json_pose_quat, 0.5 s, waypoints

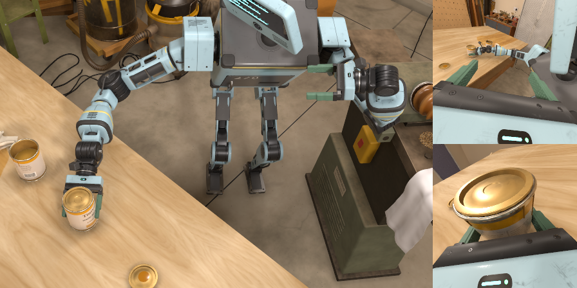R 650 -634 114, 94 -8 -34, -8 -100 -1, 90. L 456 64 499, -22 -95 -23, -97 23 -2, 110. Camera 1421 -355 1402, -63 10 -77, 8 99 7
{"right": {"position": [0.650, -0.634, 0.114], "rotation": [0.022, 0.817, -0.035, 0.576], "gripper": 0.090}, "left": {"position": [0.456, 0.064, 0.499], "rotation": [0.484, 0.480, -0.619, 0.391], "gripper": 0.110}}

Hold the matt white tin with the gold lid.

{"right": {"position": [0.650, -0.634, 0.136], "rotation": [0.022, 0.817, -0.034, 0.576], "gripper": 0.080}}
